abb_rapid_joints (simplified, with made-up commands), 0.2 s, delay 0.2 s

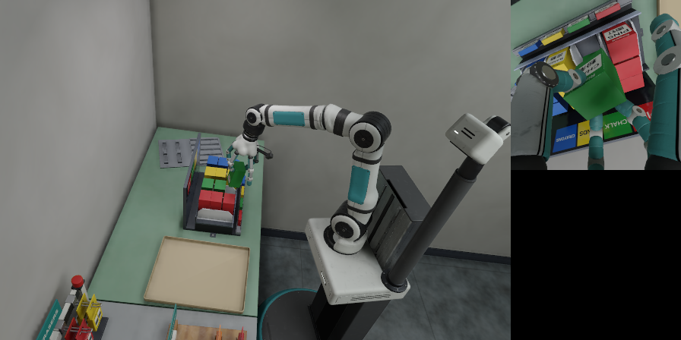R joints 45 3 111 7 58 -50, 417 -319 276, 17 -3 -98, 98 3 17, 47, tips 0 -32 147, 89 -29 145, 19 25 146, -18 26 146, -89 -29 145. Torso joints 683. Base. Camera 654 774 1228, -21 -73 -65, -98 16 13
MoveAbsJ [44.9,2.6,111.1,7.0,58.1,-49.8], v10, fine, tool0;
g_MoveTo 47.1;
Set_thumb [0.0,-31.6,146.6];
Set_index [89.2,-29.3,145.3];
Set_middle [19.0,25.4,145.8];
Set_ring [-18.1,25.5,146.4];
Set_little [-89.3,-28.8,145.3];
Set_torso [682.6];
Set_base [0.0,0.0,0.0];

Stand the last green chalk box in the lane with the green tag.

MoveAbsJ [47.0,6.6,115.4,8.4,49.2,-40.6], v150, fine, tool0;
g_MoveTo 32.3;
Set_thumb [0.0,-23.2,143.5];
Set_index [88.5,-29.3,145.2];
Set_middle [16.6,18.9,143.2];
Set_ring [-15.1,19.3,144.2];
Set_little [-89.1,-28.6,145.4];
